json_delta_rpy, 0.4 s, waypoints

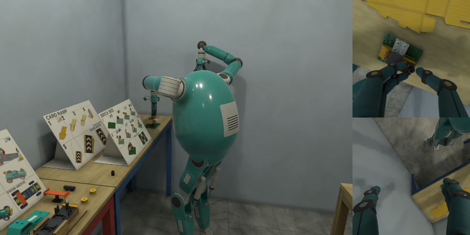R 294 -414 381, 0 1 -100, 0 100 1, 126, tips 0 -75 146, 12 74 147, -12 74 147. L 525 -117 90, 0 5 -100, 75 -66 -3, 16, tips 0 18 146, 12 -18 146, -12 -13 145. Base. Camera -854 1237 568, 62 -74 -26, -76 -65 2

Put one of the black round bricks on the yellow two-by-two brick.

{"right": {"position": {"x": 0.4, "y": -0.2, "z": -0.6}}, "left": {"position": {"x": -0.9, "y": 0.2, "z": 3.4}, "grip": 0.14, "thumb": {"thumb_x": 0.0, "thumb_y": -0.7, "thumb_z": 0.0}, "index": {"index_x": 0.0, "index_y": -3.5, "index_z": 0.9}, "middle": {"middle_x": 0.0, "middle_y": 0.6, "middle_z": 0.1}}, "base": {"forward": -0.1, "left": -0.1, "turn_left": 0.0}}
